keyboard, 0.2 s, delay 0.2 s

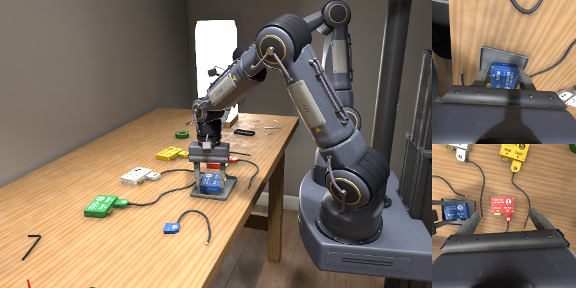R 11 361 1208, -34 94 4, 14 1 99, 110. L -32 478 983, -2 100 1, -99 -2 14, 59. Camera 514, -1 34 94, 100 3 0

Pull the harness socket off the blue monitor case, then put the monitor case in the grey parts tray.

L> z25
